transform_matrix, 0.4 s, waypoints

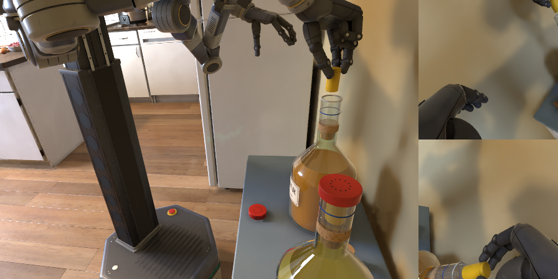R 639 -2 1078, 32 -8 -94, 36 93 5, 14, tips 15 32 124, 24 62 125, 7 60 125, -10 42 56, -22 42 51. L 388 321 1040, 33 -2 -94, -94 3 -33, 96, tips 15 12 123, 21 -106 124, 4 -106 125, -13 -107 122, -28 -104 102. Base. Camera 744 -550 1233, -52 70 -48, 83 55 -9
right matrix: -0.876 0.358 0.323 0.639 0.353 0.932 -0.076 -0.002 -0.328 0.047 -0.943 1.078; gripper: 0.014; thumb: 0.015 0.032 0.124; index: 0.024 0.062 0.125; middle: 0.007 0.060 0.125; ring: -0.010 0.042 0.056; little: -0.022 0.042 0.051
left matrix: -0.035 -0.942 0.333 0.388 -0.999 0.032 -0.015 0.321 0.004 -0.334 -0.943 1.040; gripper: 0.096; thumb: 0.015 0.012 0.123; index: 0.021 -0.106 0.124; middle: 0.004 -0.106 0.125; ring: -0.013 -0.107 0.122; little: -0.028 -0.104 0.102
base: 0.000 0.000 0.000

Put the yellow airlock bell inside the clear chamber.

right matrix: -0.872 0.358 0.335 0.641 0.370 0.929 -0.030 -0.004 -0.322 0.097 -0.942 1.065; gripper: 0.000; thumb: 0.016 0.045 0.121; index: 0.023 0.057 0.124; middle: 0.006 0.053 0.122; ring: -0.010 0.042 0.057
left matrix: -0.036 -0.942 0.333 0.388 -0.999 0.032 -0.015 0.321 0.004 -0.333 -0.943 1.040
